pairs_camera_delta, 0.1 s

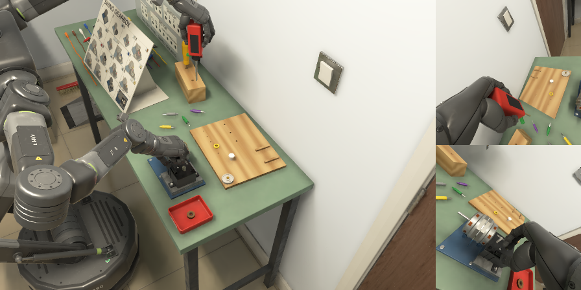R -136 52 1171, 7 66 75, 86 -42 30, 16, tips 15 32 125, 24 62 126, 6 63 126, -10 40 66, -22 39 60. L -67 -318 1190, -3 69 72, -99 -11 7, 36, tips 14 -20 124, 21 -70 125, 4 -71 125, -13 -68 121, -27 -67 109. Base. Camera 992, 3 -69 -72

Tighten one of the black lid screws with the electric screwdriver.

R: position x=+1 y=-29 z=-6 rotation rx=+3.6 ry=-3.8 rz=+1.6 grip=-1 thumb thumb_x=+0 thumb_y=+0 thumb_z=+0 index index_x=+0 index_y=+0 index_z=+0 middle middle_x=+0 middle_y=+0 middle_z=-1 ring ring_x=+0 ring_y=+0 ring_z=+0 little little_x=+0 little_y=+0 little_z=+0 | L: position x=-1 y=-1 z=-1 rotation rx=+0.1 ry=-0.1 rz=+0.0 grip=-15 thumb thumb_x=+1 thumb_y=-38 thumb_z=-13 index index_x=-1 index_y=+22 index_z=-7 middle middle_x=+1 middle_y=+13 middle_z=-5 ring ring_x=+1 ring_y=+5 ring_z=-1 little little_x=+0 little_y=+0 little_z=+0 | base forward=+0 left=+0 turn_left=+0.0
